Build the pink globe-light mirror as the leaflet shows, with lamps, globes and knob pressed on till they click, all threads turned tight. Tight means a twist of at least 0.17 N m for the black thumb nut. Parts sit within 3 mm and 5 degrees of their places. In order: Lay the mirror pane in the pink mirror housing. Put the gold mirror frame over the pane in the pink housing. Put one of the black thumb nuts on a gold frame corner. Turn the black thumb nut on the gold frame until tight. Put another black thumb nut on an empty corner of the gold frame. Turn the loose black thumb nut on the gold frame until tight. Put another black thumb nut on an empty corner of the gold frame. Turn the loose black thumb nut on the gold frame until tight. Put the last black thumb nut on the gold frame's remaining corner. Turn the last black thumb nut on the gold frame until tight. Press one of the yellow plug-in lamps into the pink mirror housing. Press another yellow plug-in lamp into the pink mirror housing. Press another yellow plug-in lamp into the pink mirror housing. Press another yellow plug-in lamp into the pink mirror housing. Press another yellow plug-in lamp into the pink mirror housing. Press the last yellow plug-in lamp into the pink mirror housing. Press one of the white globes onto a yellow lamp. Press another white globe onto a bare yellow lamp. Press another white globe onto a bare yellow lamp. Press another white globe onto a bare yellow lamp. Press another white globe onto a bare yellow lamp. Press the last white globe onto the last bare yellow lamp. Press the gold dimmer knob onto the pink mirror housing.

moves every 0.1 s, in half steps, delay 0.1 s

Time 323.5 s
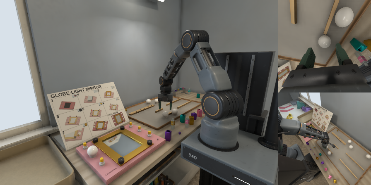C515 R544596493500600500596500472062e566489435

R505530508
R505536508
R502532504
R500528500
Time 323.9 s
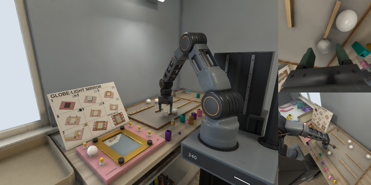C515 R545602494500600500596500472062e565491438

R500526500
R500524500
R500524500
R500514500
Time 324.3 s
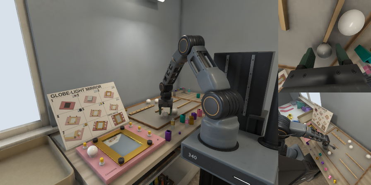C515 R545608494500600500596500472062e564494442

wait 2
R500500500500500500460
R500500500500500500460
R500500500500500500460
hold
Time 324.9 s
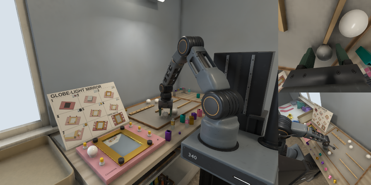C515 R545609494500600500596500472062e564495442

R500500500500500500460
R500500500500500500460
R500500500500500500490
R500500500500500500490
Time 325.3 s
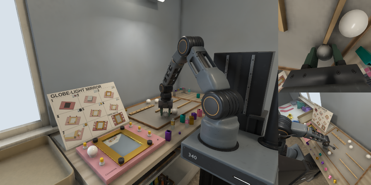C515 R545609494500600500596500472043e564495442

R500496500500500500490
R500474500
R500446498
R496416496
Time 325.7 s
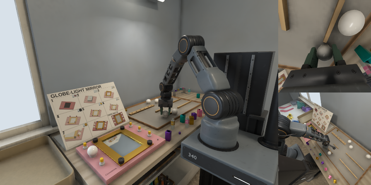C515 R545605494500600500596500472042e564494441

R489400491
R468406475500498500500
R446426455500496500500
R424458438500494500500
